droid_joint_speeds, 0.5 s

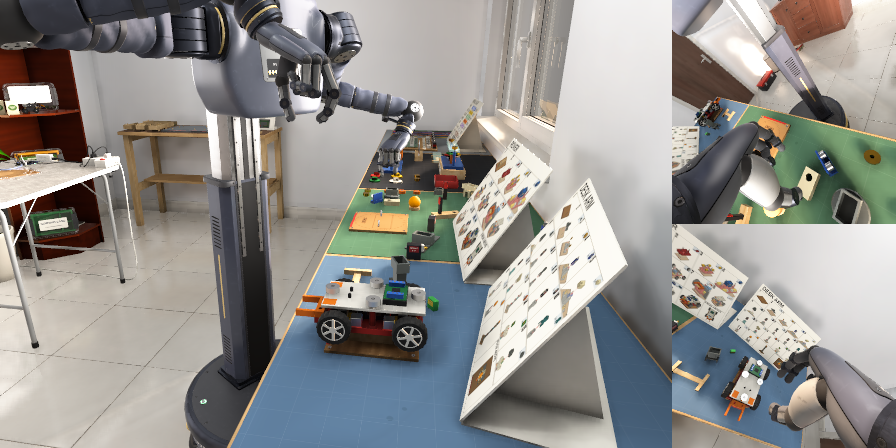R joints 89 72 -76 134 78 -68 36, 430 -201 1142, 0 0 -100, 86 50 1, 37, tips 15 21 124, 24 73 125, 6 73 125, -10 40 66, -22 39 60. L joints -62 29 58 96 90 -103 -133, 17 518 867, 1 0 -100, -3 100 0, 38, tips 15 -10 125, 15 -84 126, 6 -43 74, -10 -40 66, -22 -39 60. Torso joints 780. Base. Camera 996 -687 1216, -68 66 -33, 70 72 0

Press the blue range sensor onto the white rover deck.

[0.00, 0.00, 0.00, 0.00, 0.00, 0.00, 0.00, 0.61, 0.000, 0.000, 0.000, 0.000, 0.000, 0.000, 0.000, 0.000, 0.000, 0.000, 0.000, 0.000, 0.000, 0.000, 0.000, 0.04, -0.11, -0.17, -0.20, -0.16, 0.15, -0.29, 0.60, 0.000, 0.000, 0.000, 0.000, 0.000, 0.000, 0.000, 0.000, 0.000, 0.000, 0.000, 0.000, 0.000, 0.000, 0.000, 0.000, 0.000, 0.000, 0.000]
